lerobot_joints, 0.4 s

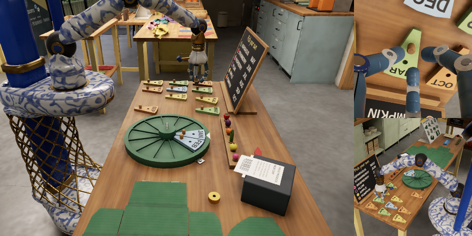R joints -23 51 14 71 -13 58 -54, 559 296 59, 1 0 -100, -4 100 0, 24, tips 0 -20 147, 17 10 146, -17 10 147. Torso joints 504. Base. Camera 824 -860 527, -26 83 -50, 95 30 0
{"j1.pos": -22.9, "j2.pos": 51.3, "j3.pos": 13.8, "j4.pos": 71.1, "j5.pos": -12.9, "j6.pos": 58.4, "j7.pos": -54.1, "grip.pos": 17, "thumb_x.pos": 0.0, "thumb_y.pos": -20.2, "thumb_z.pos": 146.6, "index_x.pos": 16.9, "index_y.pos": 10.2, "index_z.pos": 146.3, "middle_x.pos": -17.0, "middle_y.pos": 9.9, "middle_z.pos": 146.9, "t1.pos": 503.9, "forward.pos": 0.0, "left.pos": 0.0, "turn_left.pos": 0.0}

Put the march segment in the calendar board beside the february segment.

{"j1.pos": -22.9, "j2.pos": 53.4, "j3.pos": 13.2, "j4.pos": 71.8, "j5.pos": -13.1, "j6.pos": 55.8, "j7.pos": -53.2, "grip.pos": 9, "thumb_x.pos": 0.0, "thumb_y.pos": -15.2, "thumb_z.pos": 146.6, "index_x.pos": 13.0, "index_y.pos": 7.2, "index_z.pos": 146.3, "middle_x.pos": -12.0, "middle_y.pos": 6.9, "middle_z.pos": 146.9, "t1.pos": 503.9, "forward.pos": 0.2, "left.pos": -0.1, "turn_left.pos": 0.0}
